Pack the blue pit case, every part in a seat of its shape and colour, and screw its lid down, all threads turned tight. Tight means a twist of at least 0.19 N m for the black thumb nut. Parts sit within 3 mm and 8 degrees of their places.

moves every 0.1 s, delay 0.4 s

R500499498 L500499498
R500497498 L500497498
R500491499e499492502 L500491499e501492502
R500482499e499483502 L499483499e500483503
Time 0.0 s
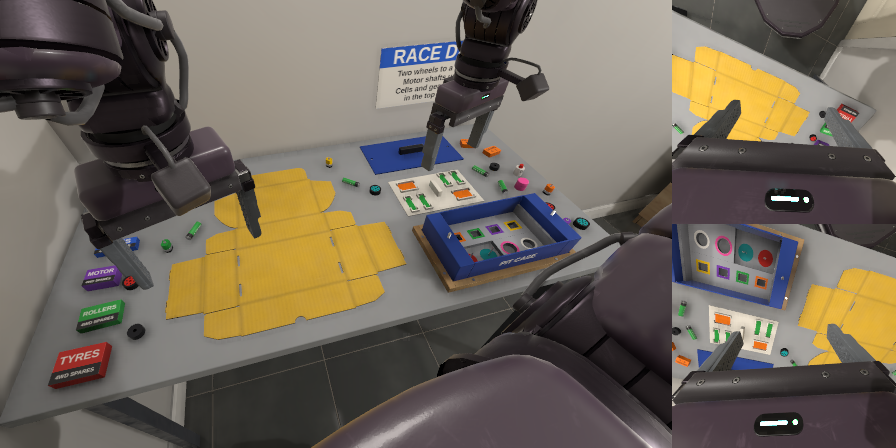C547 R552580367500600500418500443110e586500300 L464569303500600500418500443110e435483227 E465547

R500476498e498478502 L499477498e501479502
R499473498e497477500 L500473498e503479500
R499475498e497479501 L500475498e502480501
R500478498e498480502 L500479498e501481502
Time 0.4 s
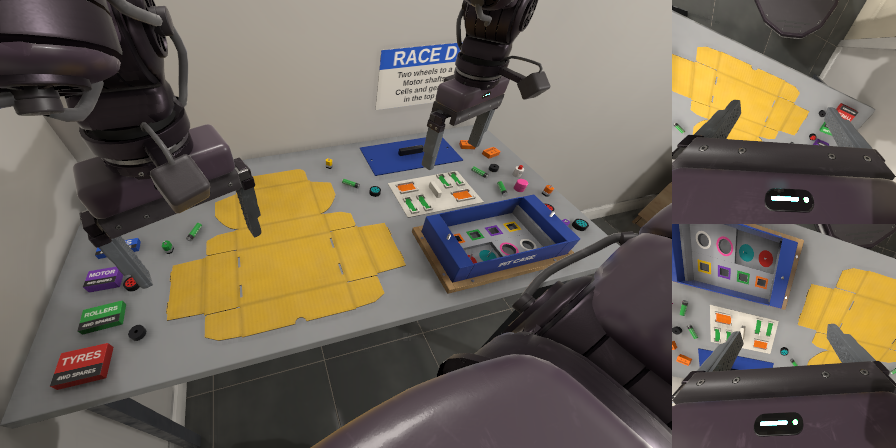C547 R552578367500600500418500443110e586497300 L464566303500600500418500443110e436480227 E465547

R500481499e499481502 L500482499e501481503
R500481499e499481502 L499481499e501481503
R500481498e499481502 L499481498e500481502
R500482498e500482503 L500483498e500481503
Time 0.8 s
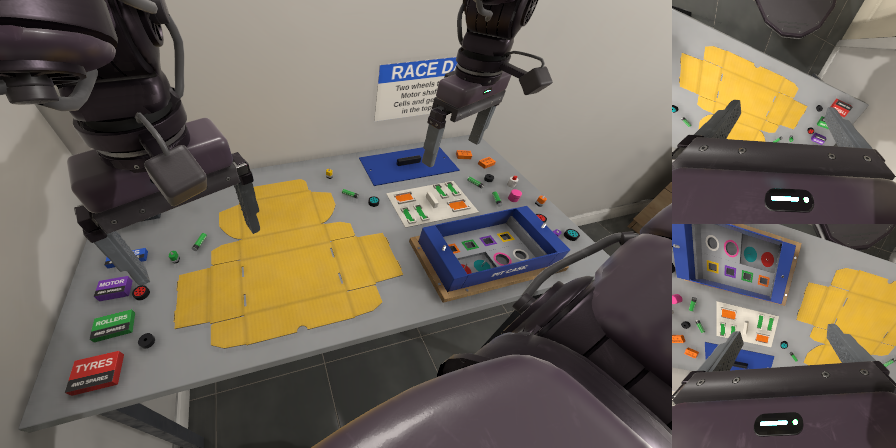C548 R550577365500600500418500442110e585498298 L463565300500600500419500442110e436482222 E465547

R500487498e501485504 L500488498e499484505
hold
hold
hold
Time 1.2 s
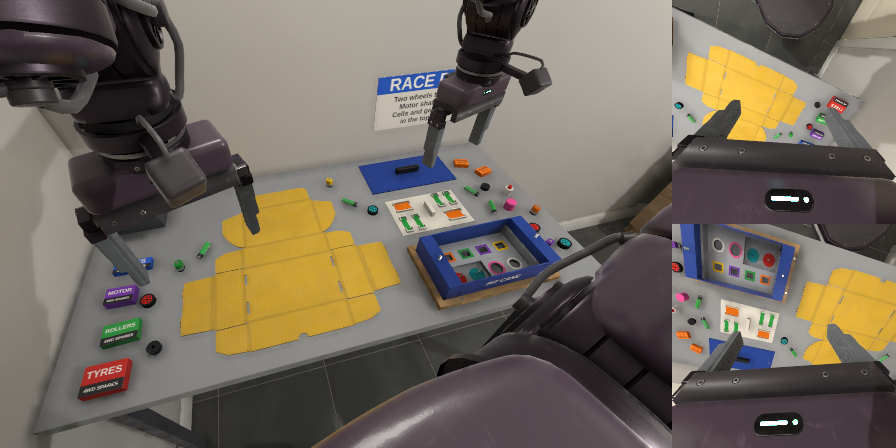C547 R555577366500600500418500443110e590498299 L467566302500600500418500443110e440481225 E465547

hold
R499498498
hold
R501500498
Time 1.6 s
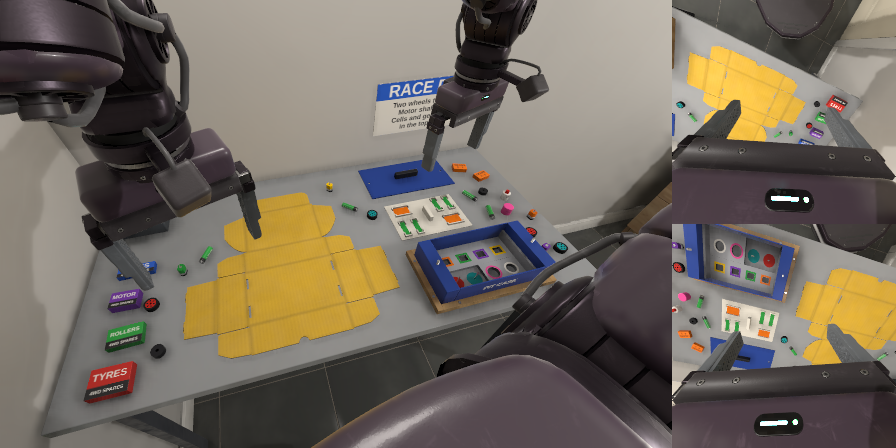C547 R551582366500600499418500443110e586501299 L463570302500600499418500443110e435484226 E465547

R504501498500499501500
R506503498500498502500
R508505497500498503500
R511507496500497503500
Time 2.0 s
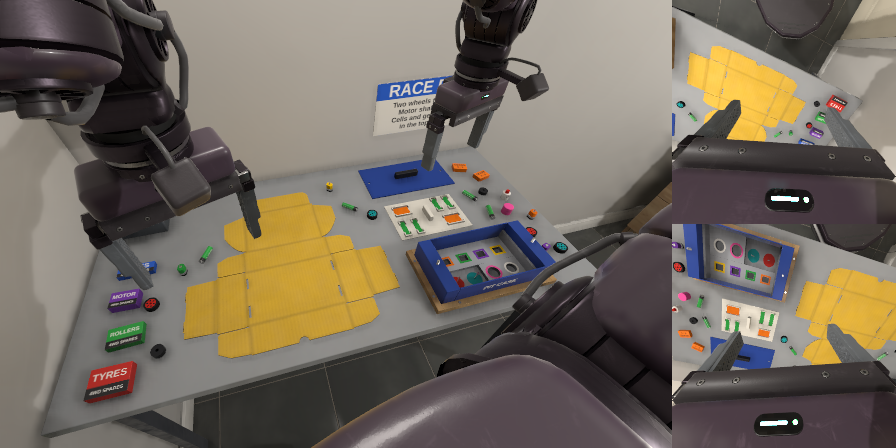C548 R553580365500600499418499443110e587499299 L464568301500600500418500443110e436482225 E465547

R512510495500495504500e515513498
R511513494500494505500e518517498
R511516493500493506500e517518498
R509519492499492507500e518520498
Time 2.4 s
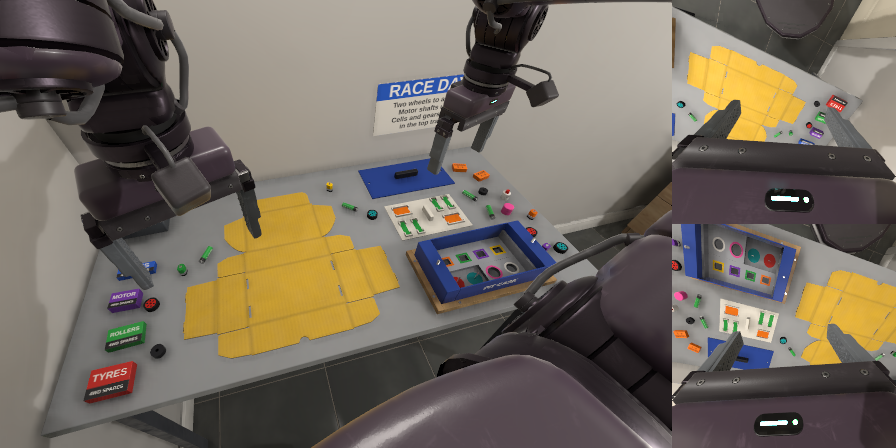C548 R556582365496600499420496440110e591502297 L464568301500600500418500443110e436482225 E465547

R505523490499490507500e518524499
R501527489500488508500e518527499
R496529488500486509500e517530501
R490531488500484509500e514533506
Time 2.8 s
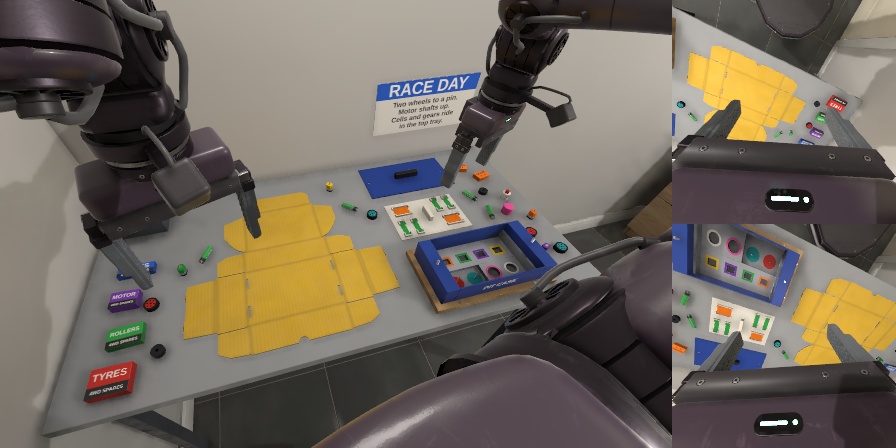C548 R561590363486599497428488432110e599510295 L464568301500600500418500443110e436482225 E465547

R482532487500482509500e512535508
R475532486501479510500e509537510
R468531485502477510500e505537513
R462529484503475510500e501536516
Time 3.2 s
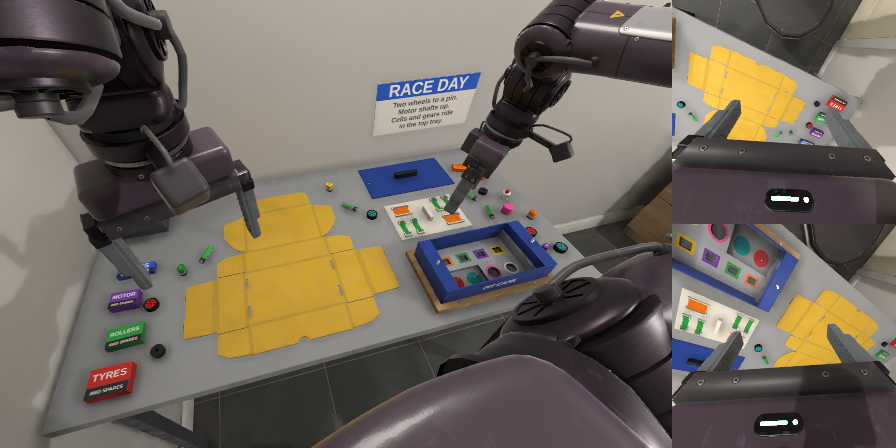C548 R558605358473596492449479417110e607523295 L464568301500600500418500443110e436482225 E465547

R458526483505473510500e495535519
R454523482506471510500e492532521
R452519481507469509500e487527525
R452515481508468508500
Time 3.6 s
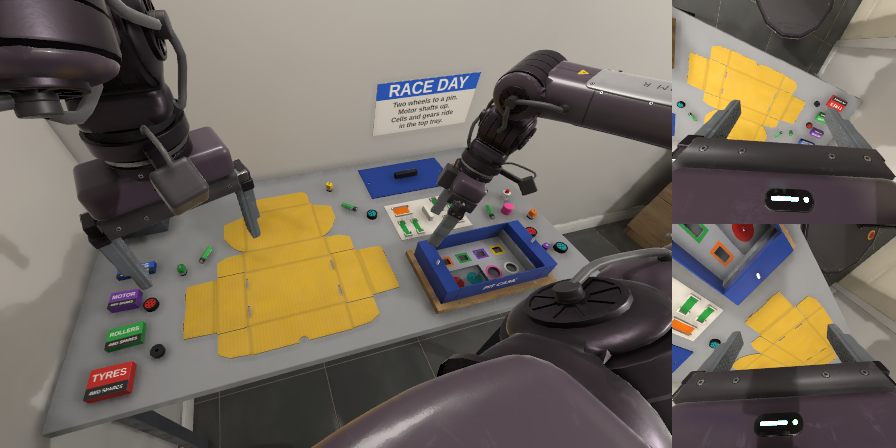C548 R543619351463591483487477404110e609539300 L464568301500600500418500443110e436482225 E465547

R453511481509467508500
R456508480510467507500e477513526 Le501501503
R460505481511467506500e476505526
R460503482514463505500e471500528
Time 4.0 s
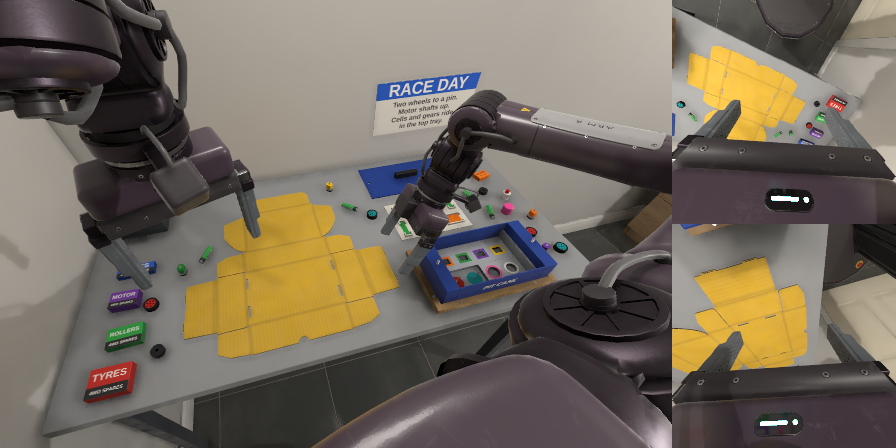C548 R522627344461588474536489407110e604551310 L464568301500600500418500443110e436482225 E465547

R467502485513465503500e470495525
R475501488512469502500e473492522
R481500491513470501500e474488517
R487500493513471499500e474486516
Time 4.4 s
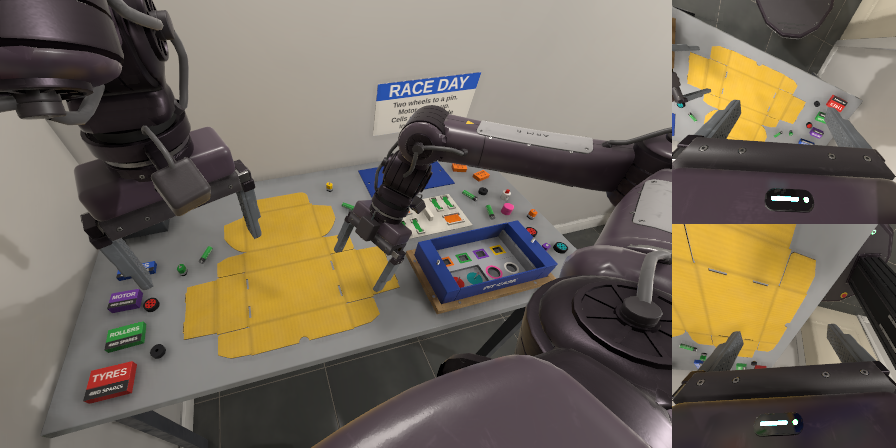C548 R505630336468590471577507437110e593554322 L464568301500600500418500443110e436482225 E465547

R490499497513473498500e474482514
R493498500512475498500e478481511
R497497502511477497500e479481508
R500497504510480496500e481481506
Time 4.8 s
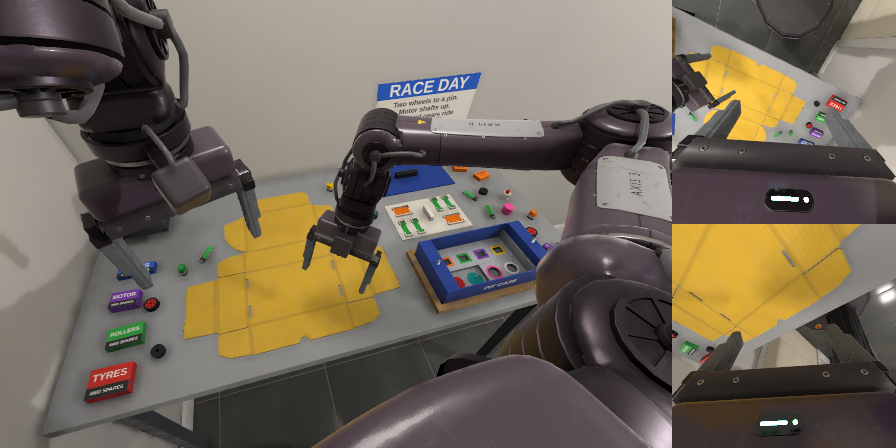C547 R498632333479595475596515476110e582551330 L465569301500600500418500443110e437484224 E465547

R501496506510482496500e483482504
R502496506509485496500e485484503
R503496506507488496500e488486502
R503496506506490496500e490487501
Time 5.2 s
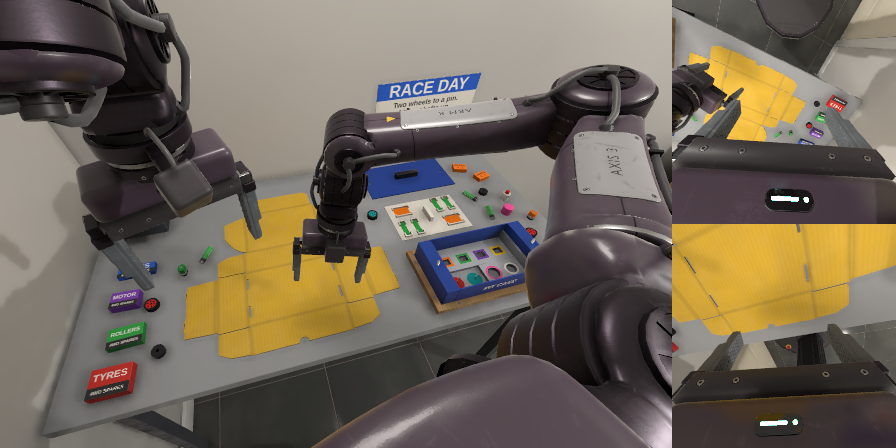C547 R497631336492599488598510517110e574543334 L465570302500600500418500443110e437484225 E465547

R503496504505492497500e492490500
R502497502503494498500e494493500
R501498501502497499500
hold
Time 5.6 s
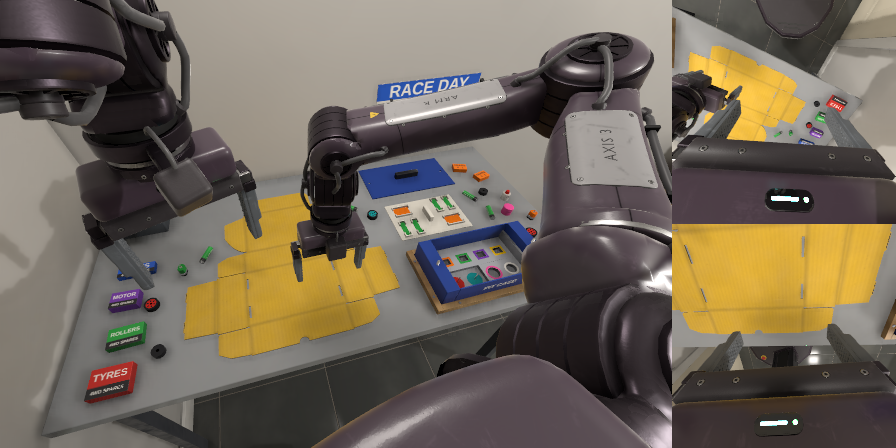C547 R497631339499600498594502535110e568537335 L464570302500600500418500443110e435484226 E465547

R500499499500500500500
hold
hold
hold
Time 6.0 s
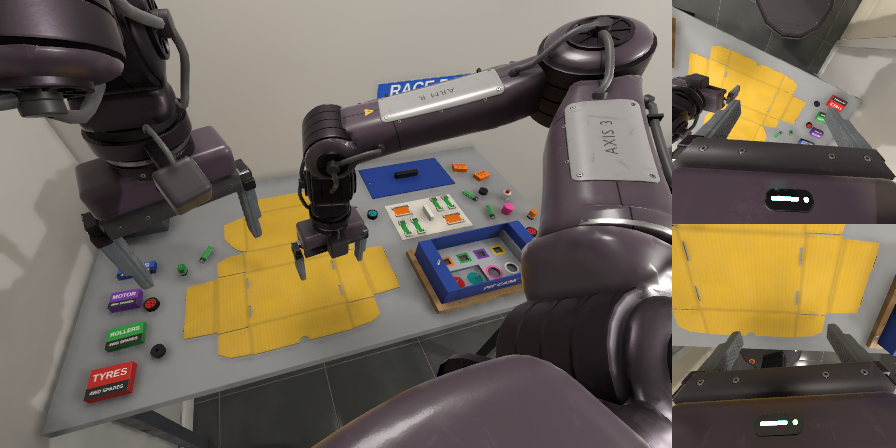C548 R499628339500600500592500539110e567532334 L465568301500600500418500443110e436482225 E465547

hold
R500499498
R500498497
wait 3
R499500498500500500460 L495505497500496500460
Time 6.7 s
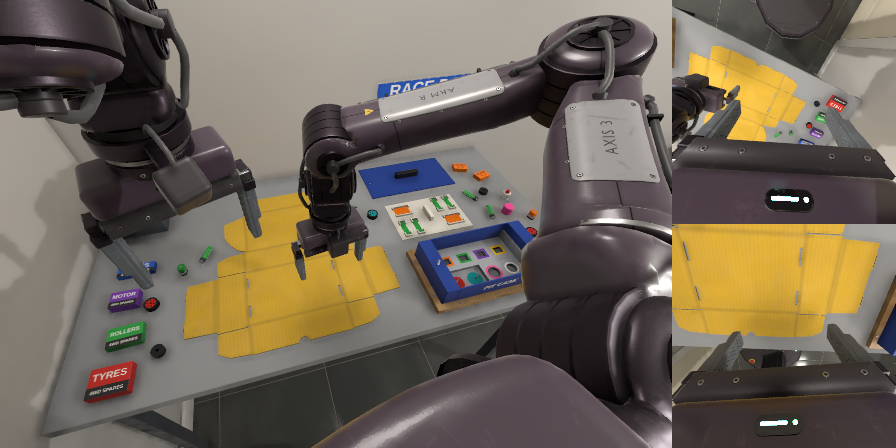C547 R499629339500600500592500539110e567534334 L465569301500600500418500443110e437483224 E465547

R499501498500500499460 L489511495501491500460
R498502498501500499460 L480520493501483500460
R497502497501500500460 L472529490500477499500
R496503496500500500460 L467535488500473499460
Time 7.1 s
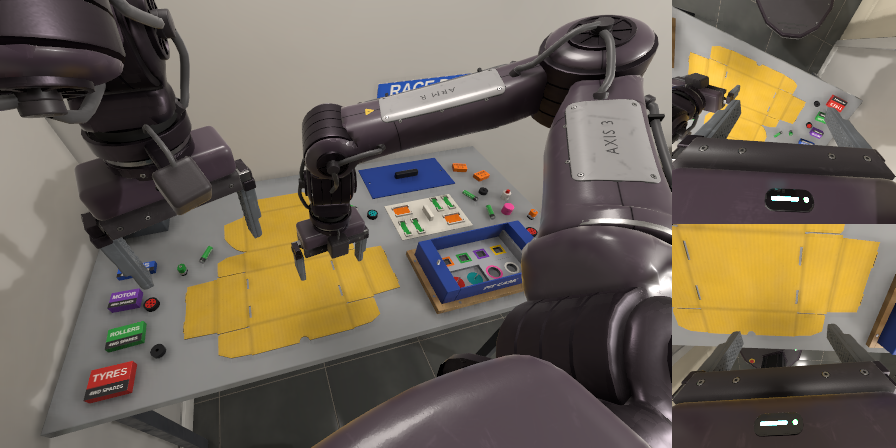C548 R499628339500600500592500539110e567532334 L463569301500600500421500439110e436482225 E465547

R496505495500500500460 L466537488500470500460
R496507494500500500460 L465537488500469501462
R495507494500500500460 L465537487500470501500
R493508494500500500465 L465538487500470500500e466524505
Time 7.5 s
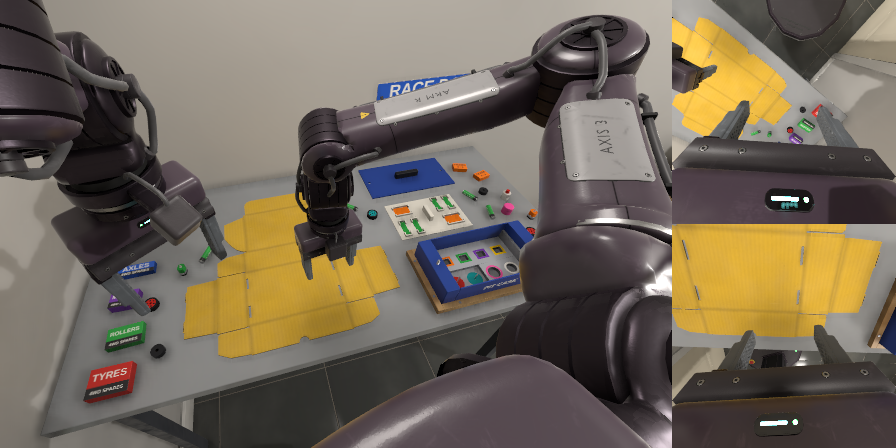C548 R497629338500600500592499539070e565532335 L450583297501600500448500415070e425486226 E465547

R492510493 L465538487500470500500e464528504
R492511492 L464538488500470500500e463533502
R492511492 L464537488501469501500e460541499
R491511492 L465537487501469501500e461546496
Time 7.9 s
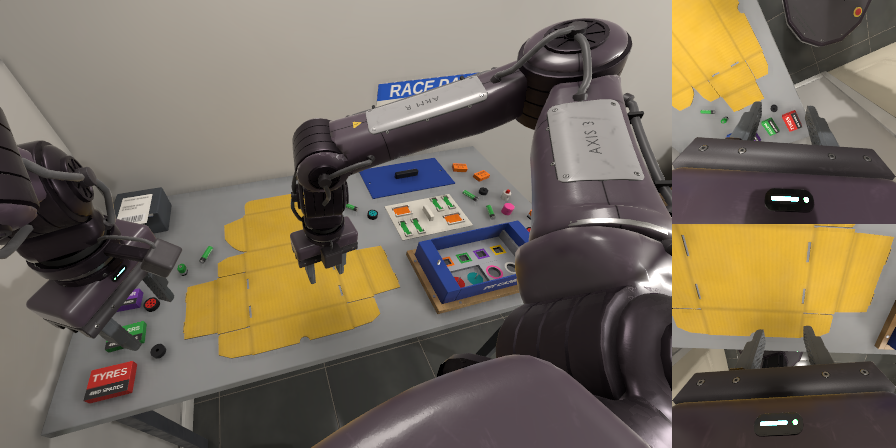C547 R495635335501600500592500539029e562535336 L436601292500600500493500400036e411496227 E465547

R492511492 L465537487500470500500e466545493
R501496498 L498500497500499501500
R505489502 L497502496
hold
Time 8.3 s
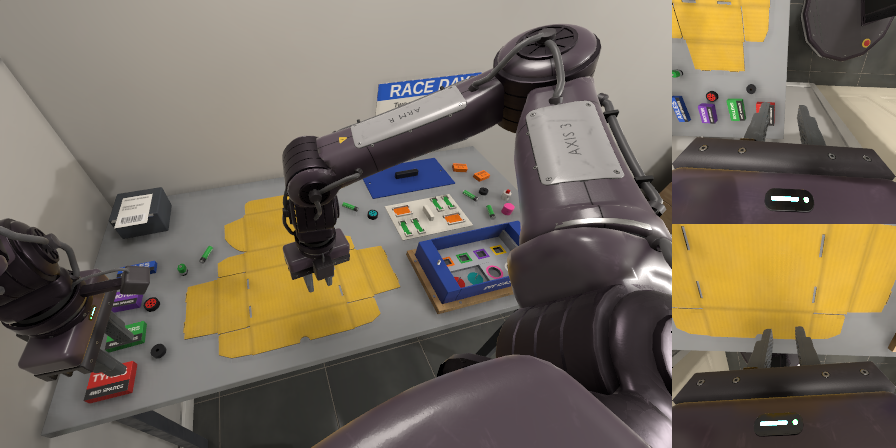C547 R491639334501600500592499539029e557536338 L424613290500600500527500404036e397509227 E465547

hold
L500499499
hold
B502495497
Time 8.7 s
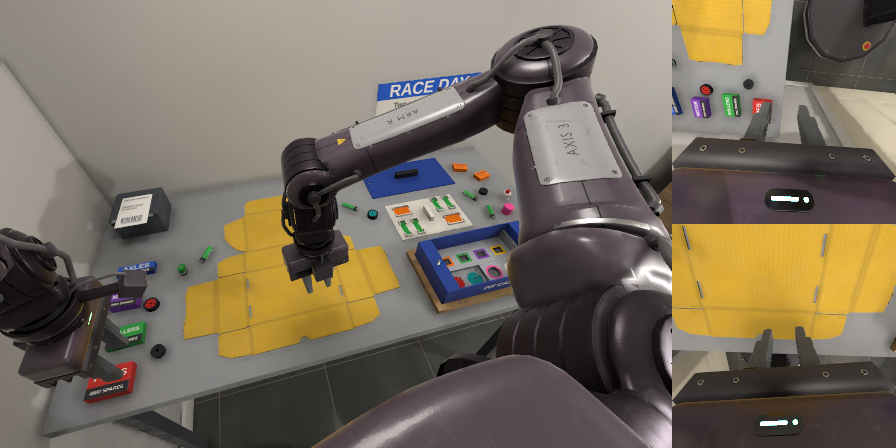C547 R492639333500600500592500539029e558537337 L424614288499600500528500404036e397510226 E465547

B505488493
B509479488
B512472484
B514464480
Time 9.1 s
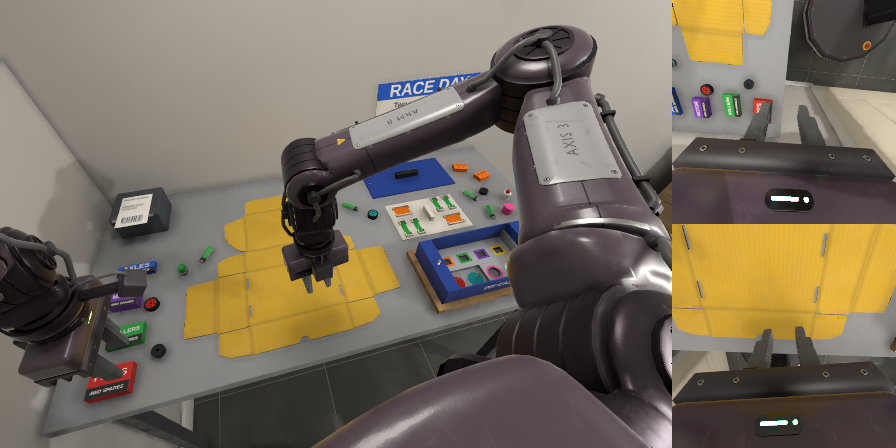C547 R492638333501600500592499539029e559537337 L424614288499600500527500404036e397510227 E465547

B516458477
B519452474
B521447471
B522443468
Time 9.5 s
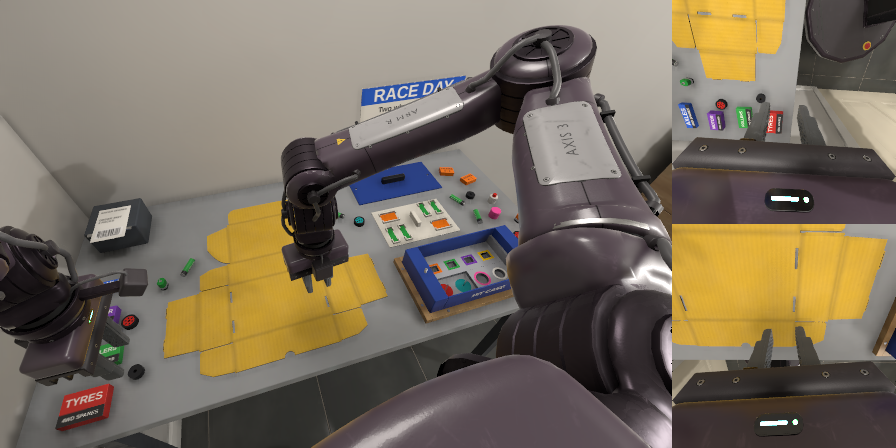C548 R499640340501600500593499536029e563538340 L429615297500600500525500403036e400511233 E465547

B523440467
B524437465
B524436465
B524437465
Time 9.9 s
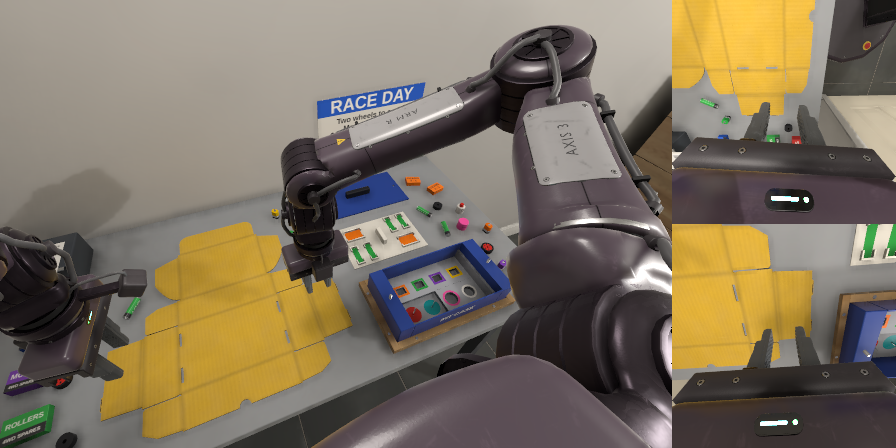C547 R496640339501600500593499537029e563539342 L427616296500600500525500403036e399512235 E465547

B524438465
B524439466
B523442468
B521446470
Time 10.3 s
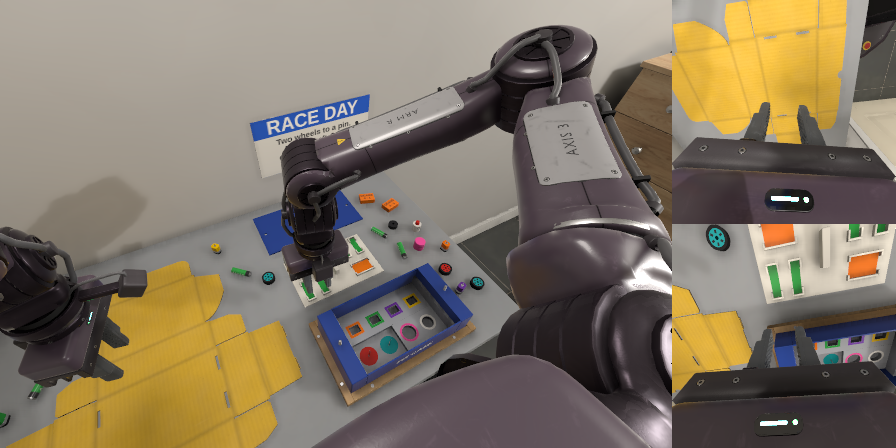C548 R497638342500600500594500535029e560536341 L427613300499600500523500403036e395509235 E465547

B519451473
B517457476
B514464480
B512471484
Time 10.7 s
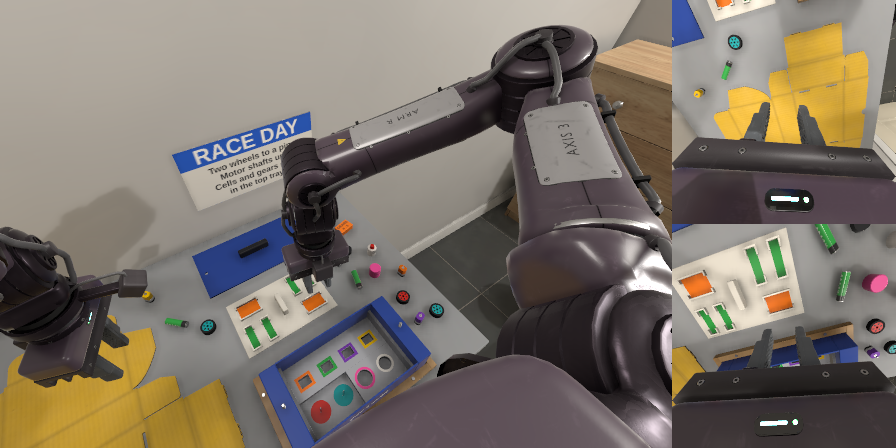C547 R501638343500600500593500536029e564536342 L431613300499600500524500403036e400508236 E465547

B509478488
B506485492
B503493496
hold
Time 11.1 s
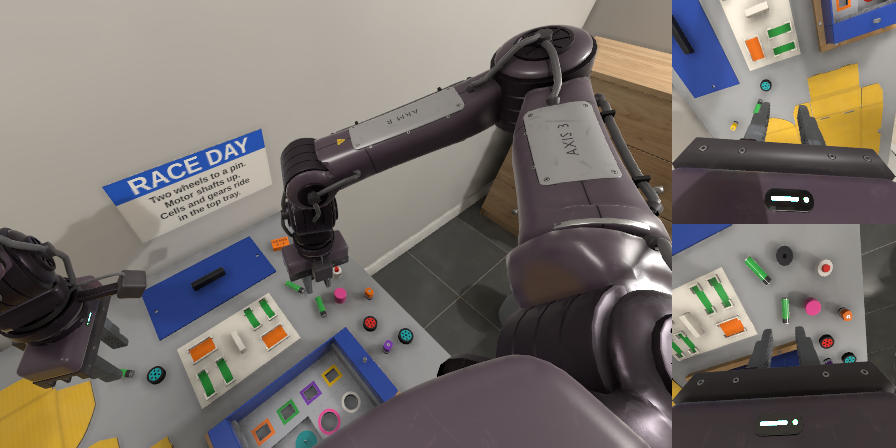C548 R494637334500600500593500537029e560535336 L425612290499600500525500403036e396508228 E465547

hold
hold
hold
hold
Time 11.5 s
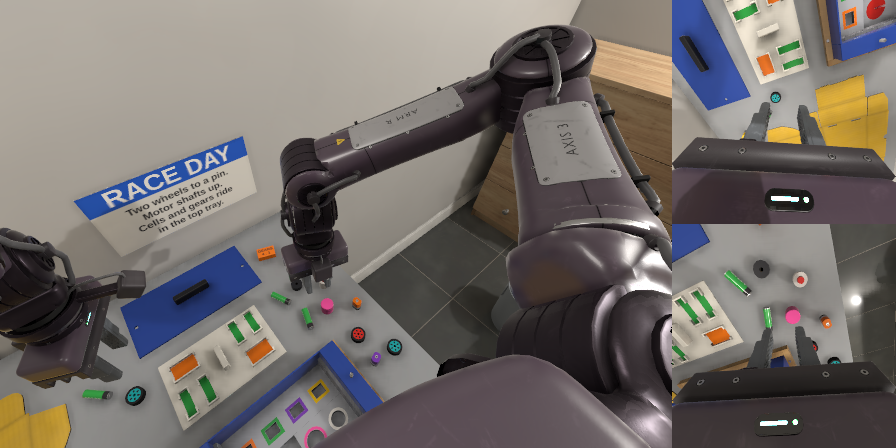C548 R485639331500600500593500537029e551537334 L416614287499600500526500403036e388510225 E465547

E505501
E526506
E558514
E591522
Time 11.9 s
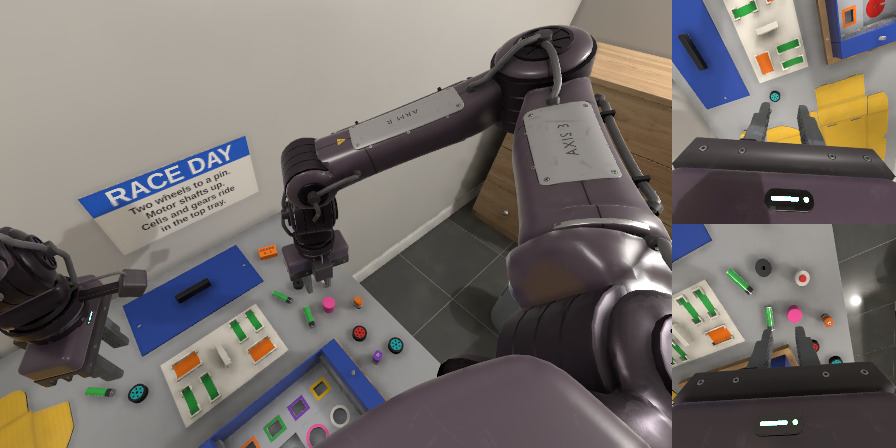C547 R491638335501600500592500539029e557537339 L422614290499600500527500404036e396509228 E465547

E613527
E618528
E605524
E574517
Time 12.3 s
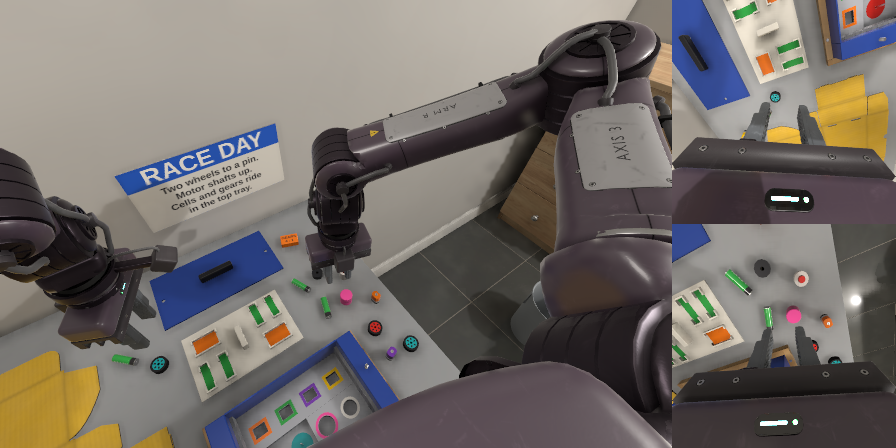C548 R500638335501600500595499530029e566536333 L428613297499600500518500402036e395509238 E481551

R499499499
hold
hold
hold
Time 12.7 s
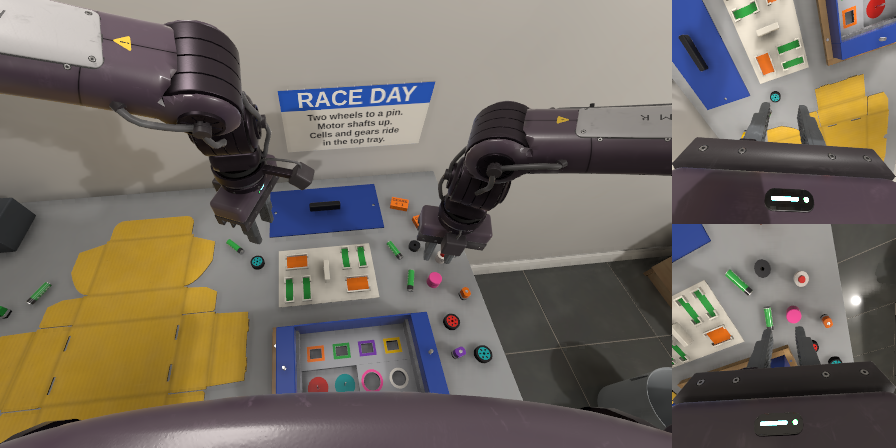C556 R552636323500600500598499482029e609535290 L470612323499600500470500405036e414508286 E505556

hold
hold
hold
L492501499500497500495e492508502
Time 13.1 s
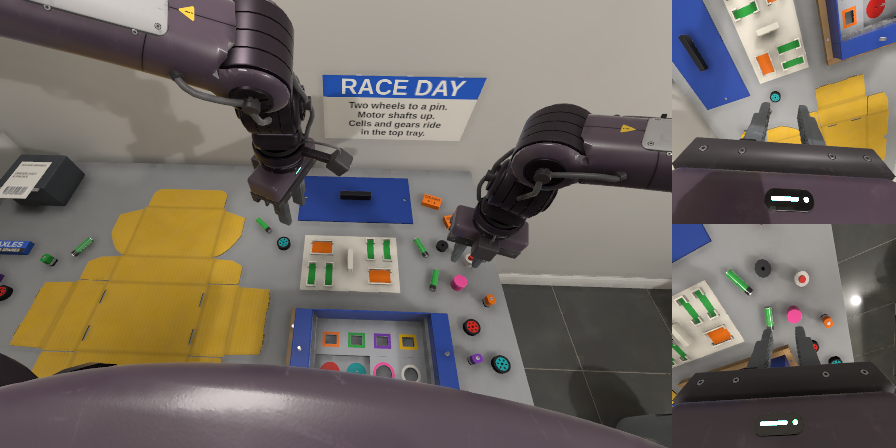C557 R559635316500600500595499468029e610534275 L478611328499600500457500410036e417506300 E507557

R499500499 L483504499500494500500e483514502
R498500499 L471507499500490500500e472520500
R498501499 L461510499500486500500e464523495
R497502499 L453512499500484500500
R497502499500500501500 L449513499500482500500
R498502499 L449512499500481500500
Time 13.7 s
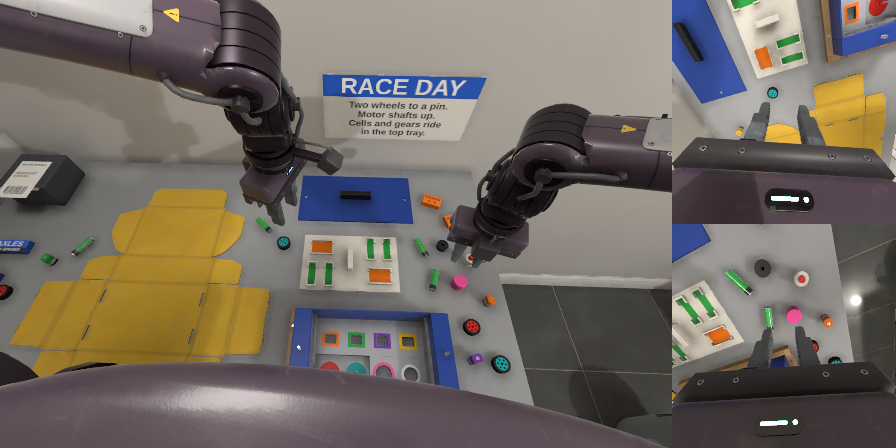C557 R558635316500600500595500468029e610534275 L468613328499600500467500405034e409512300 E507557

R498503499 L450513498500482500500e465525478
R498504499 L449513499500482501500e467527476
R497505499 L448513499500481501500e472524474
R497506499 L449513499500481500500e476521473
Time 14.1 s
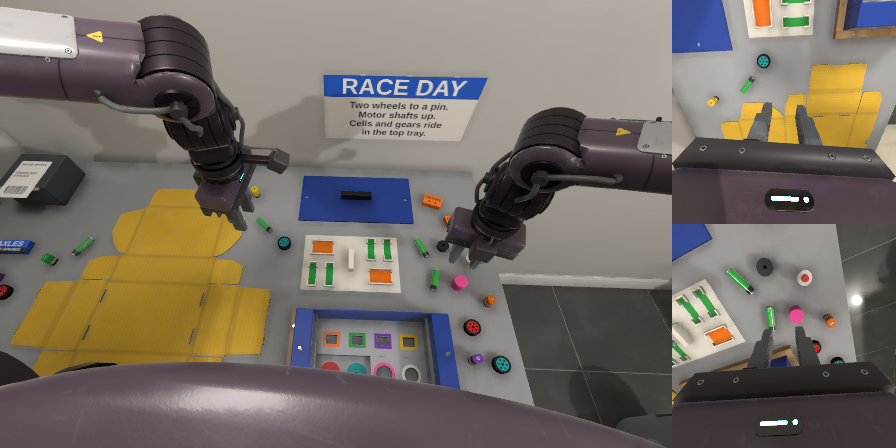C557 R558637316499600500595500468029e611535276 L447619328500600500494500400031e392521291 E507557

R497506499 L450513500500482500500e478525473
R496507499 L450513499500482501500e481527474
R496507499 L450513499500481501500e484526474
R496508499 L450512500501481501500e487524475
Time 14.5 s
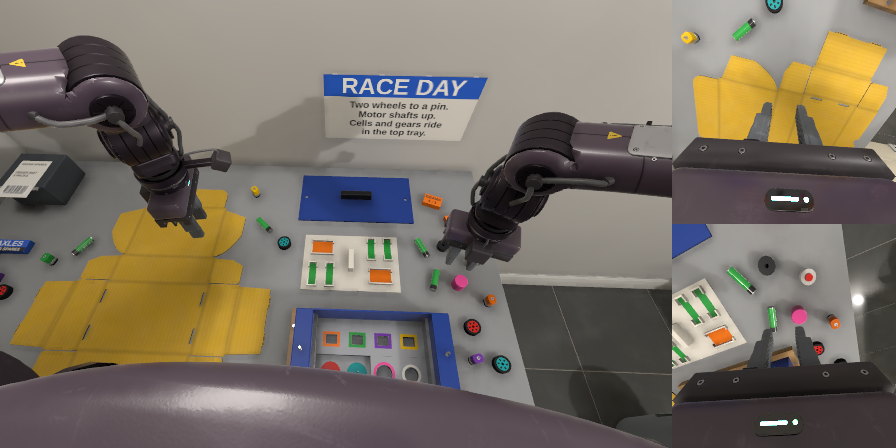C557 R556639316500600499595500468029e610535277 L425625328500600499523499403031e378532279 E507557

R497508499 L450512499501482501500e492520480
R497507500 L450513498500482501500e494513483
R497507499 L450513499500481500500e497509487
R497506499 L450512500500481500500
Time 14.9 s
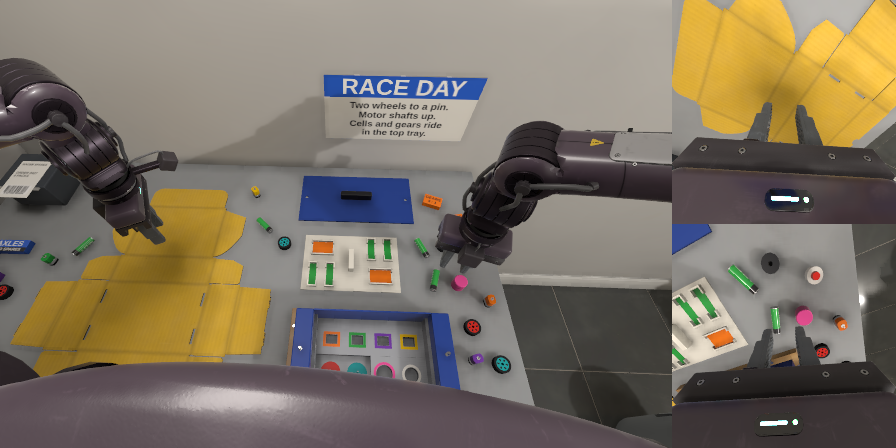C557 R555643316500600499595500468029e608537279 L405631328500600500546500411031e370545266 E507557

R497506499 L450512500500482501500
R498505499 L451512499500482501500
R498505499 L451512499501481501500
R499504499 L450512499501481501500
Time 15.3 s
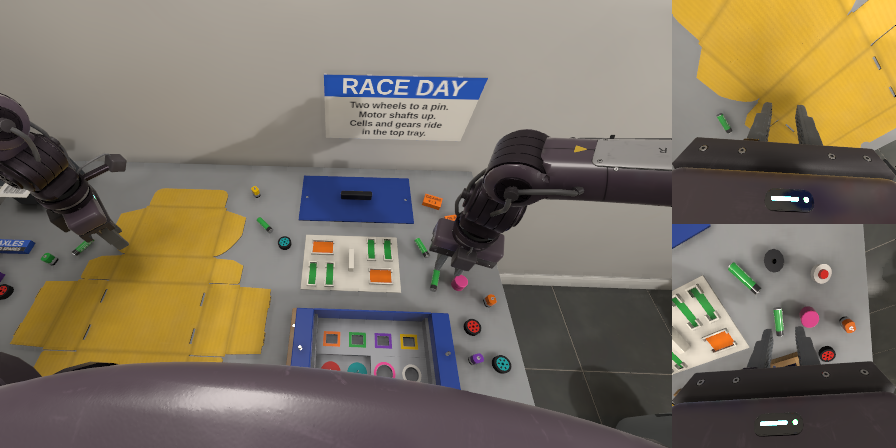C557 R553646317500600499595500468029e607539282 L382637328501600499570499428031e368550259 E507557

R499503499 L451512499500482501500
R499502499 L452512500500482501500
R499502499 L454511500501483501500
L462508499501486501500e506503520
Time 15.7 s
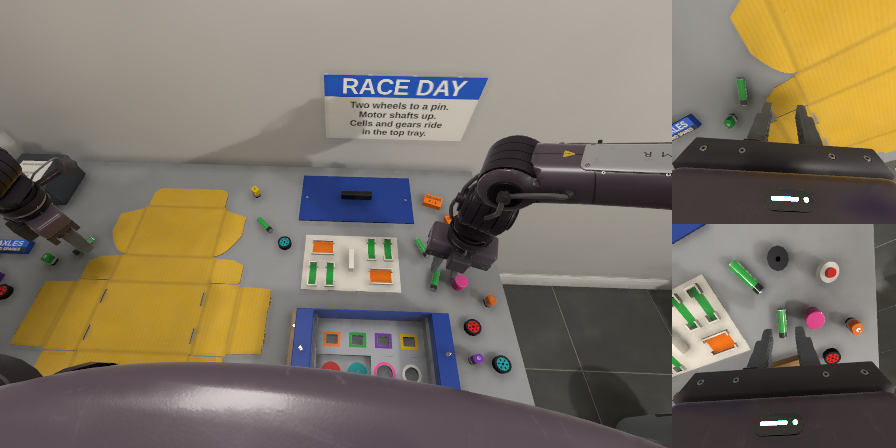C557 R552648316500600499595500468029e606540283 L360643328500600499587499451031e368550259 E507557

R500501499 L473505499501490500500e506505517
L484503499500494500500
L492501499500497501500
L497500499
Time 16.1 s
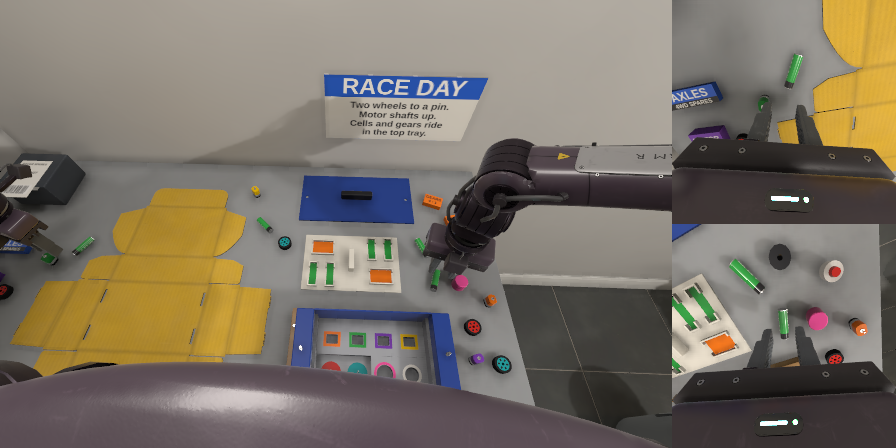C557 R552649317500600500595500468029e606541283 L340648328500600499597500474031e371550267 E507557

hold
hold
hold
hold
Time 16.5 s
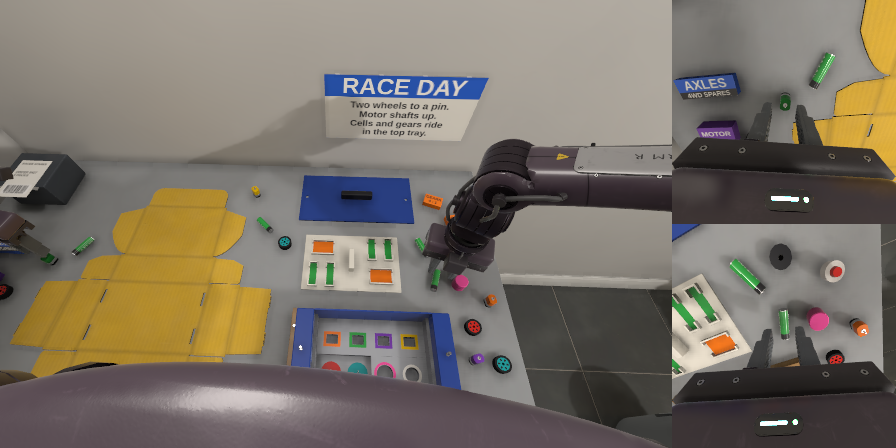C557 R552649316500600500595500468029e606541283 L335649328500600500598500480031e372550270 E507557

L501498498500499500500
R502500499 L502498497
L502498497
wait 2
R500505498 L502502499
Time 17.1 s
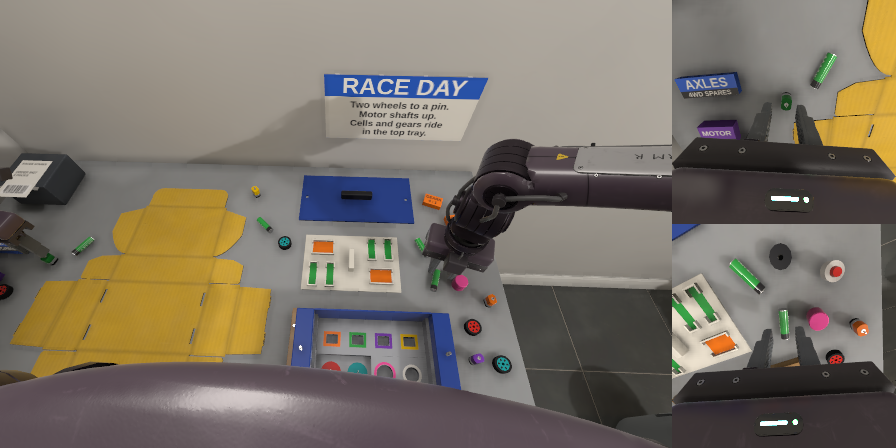C557 R552649317500600499595500468029e606541283 L335649328500600499598500481031e372550270 E507557

R500511497 L504507498500501500500
R500517497501501500500 L503513498
R500521498e499520503 L502516498
R500518498e498519503 L501513499e504507508
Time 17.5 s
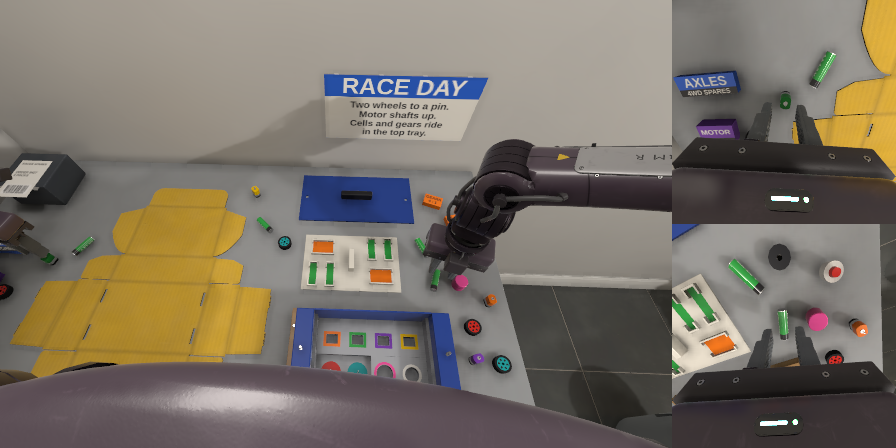C557 R552650316500600500595500468029e606541283 L335650328500600499598500481031e372551270 E507557

R501511498e498511503 L501508499
R500505499
R500501499500500500500 L501499499501500500500
R501499499
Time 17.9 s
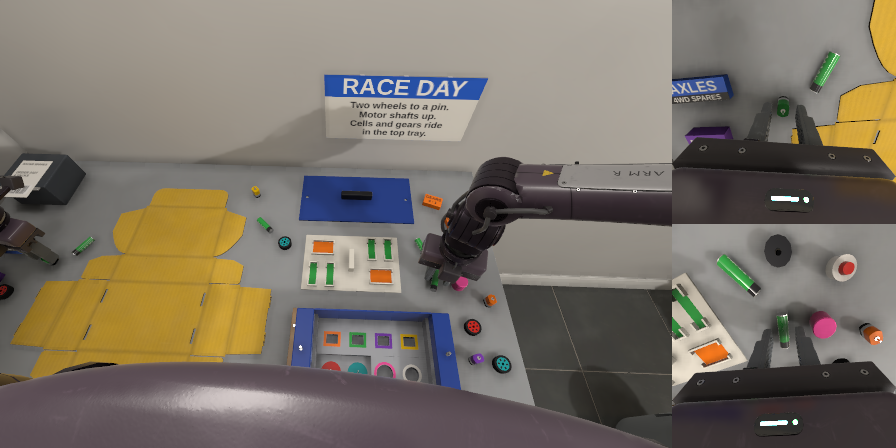C557 R551658316500600500594500467029e605548284 L336656328500600499598500480031e372553272 E507557

R501499499500500500471 L501499499500500500470
hold
hold
hold
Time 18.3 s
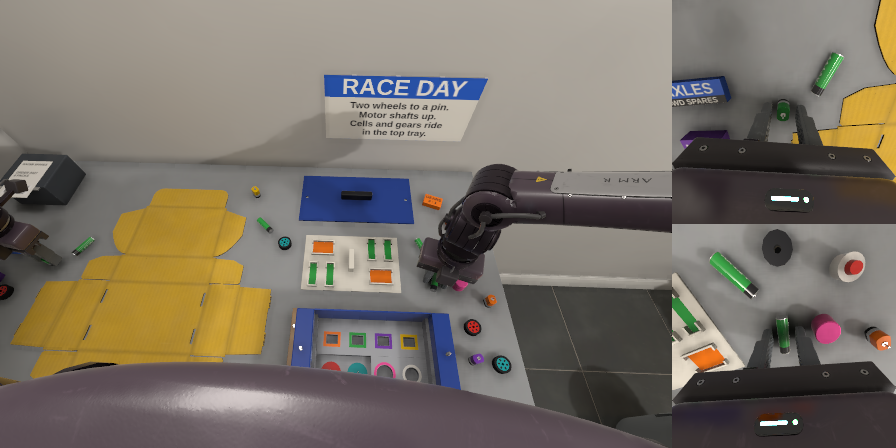C557 R551660315500600500594500467029e605549285 L336657328500600500598500480031e372553271 E507557

hold
hold
hold
hold
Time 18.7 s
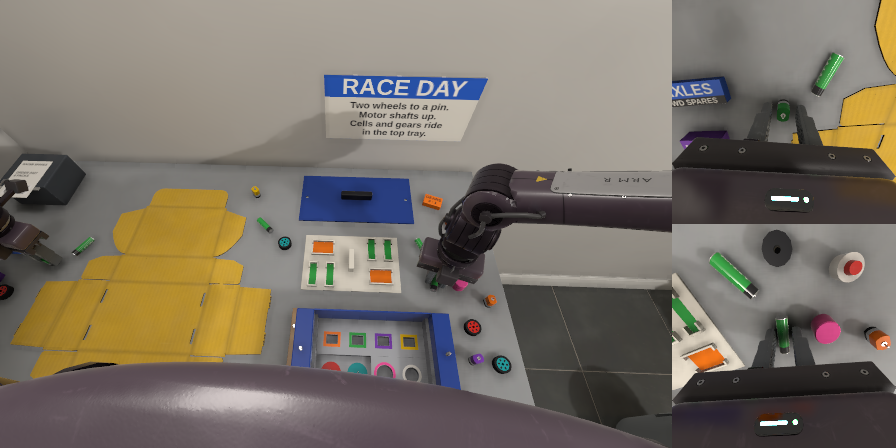C557 R551660316500600500594500467013e605549285 L336658328500600499598500480023e373553272 E507557

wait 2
R501498499 L501491499
R501497499 L504482498500498500500
R501497499 L514474495500494500500
R500497499 L525469492500490500500
R500495499 L536470489500487500500
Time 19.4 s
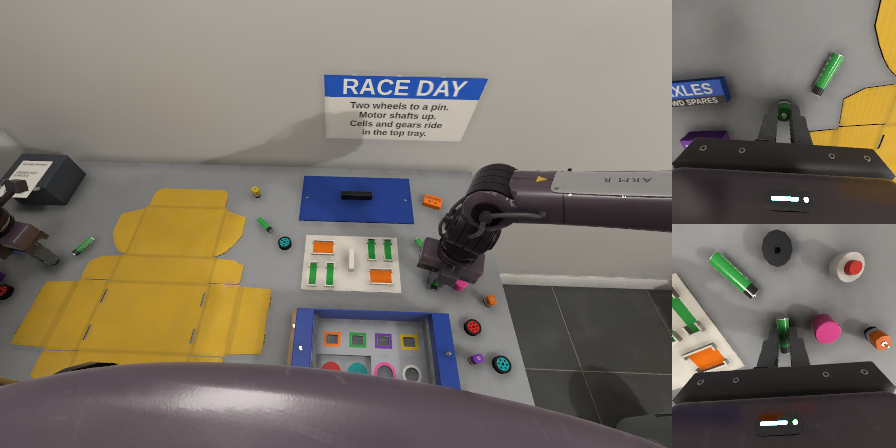C557 R551660316500600500594500467013e605549284 L336656328500600500598500480014e372553271 E507557

R501493499 L545475487500485500500
R501492499 L550481486500485500500
R500492499500499500500 L552485486500486499500
R499491501500498500500 L553488486500486499500
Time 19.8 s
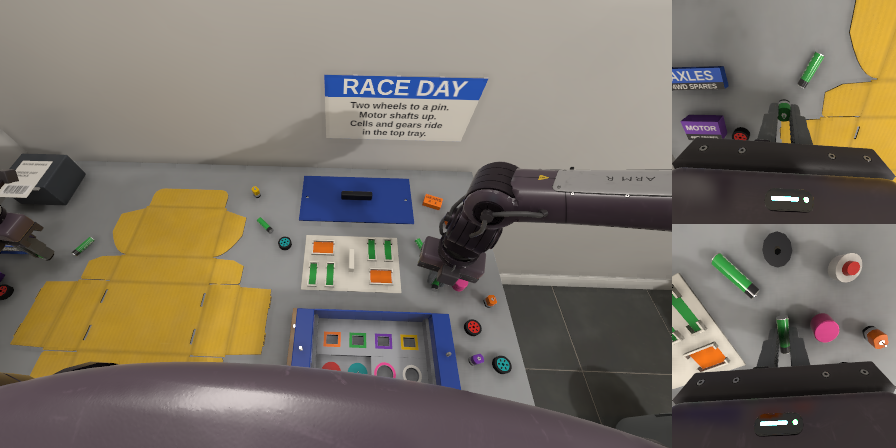C557 R551658315500600500594500467013e605548284 L346644325500600500600500494014e369551259 E507557

R497490502500497500500 L553490486499485500500
R495490503500497500500 L553492486499485500500e501503496
R493490505500497500500 L553492486500486499500
R492491507500496500500 L554493486500486499500
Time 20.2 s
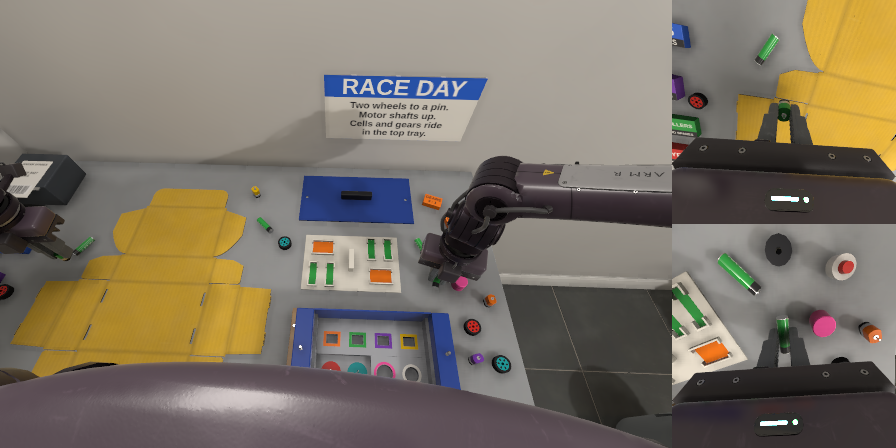C557 R551655316500600500595500468013e606547284 L365638321500600500599500513014e367552248 E507557

R491493507500496500500 L554495485500485499500
R490495508500496500500 L554496485500485499500
R489496508500496500500 L554496485500485499500
R489497508501497500500 L554496486500485499500
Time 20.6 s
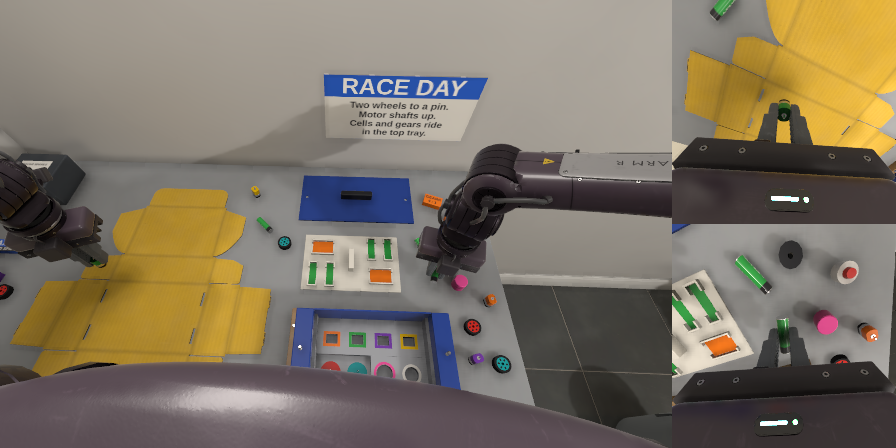C557 R548651318500600500596500472013e603545286 L388634315499600500594500535014e367552247 E507557

R489498508501497500500 L553497486499485499500
R489498508500496500500 L553498486499486500500
R489498508500496500500e487497509 L554499486500486500500
R489499508500496501500e486497509 L554499485500485500500e518499550
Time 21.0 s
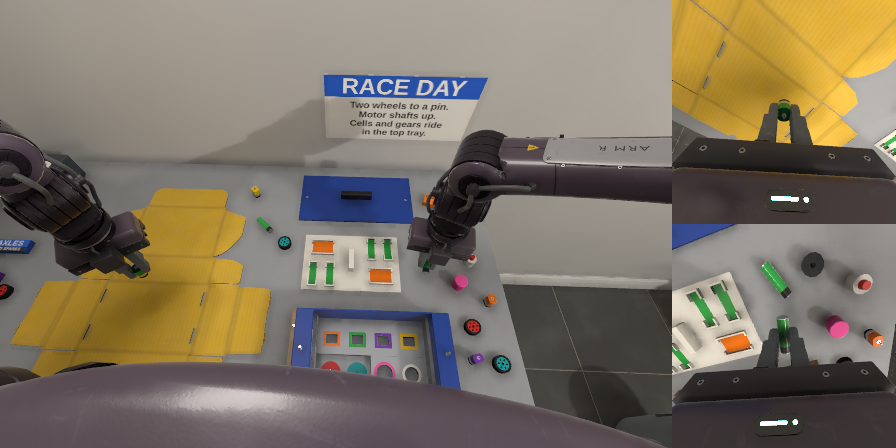C557 R543649322500600500598500478013e599544290 L411633309500600501584500555014e367551254 E507557

R489499509500496501500e494499505 L554500485500485499500e525497554
R489500508500497500500e487502508 L554501485500485499500e534486558
R490500507500497500500 L554500486500485500500e545477561
R490500507501496500500 L553502486500485500500e554476557
